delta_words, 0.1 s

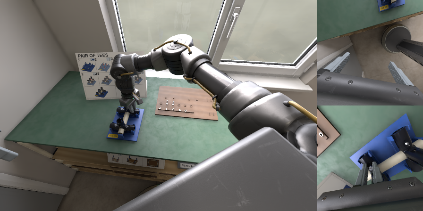R -149 578 446, 0 100 0, -51 0 -86, 15. L -420 321 135, 0 100 0, 82 0 -57, 110. Base. Camera 654, 0 77 63, 100 0 0

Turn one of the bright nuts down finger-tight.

R right 1 up 1 away 2 ccw 26 L right 0 B500500500
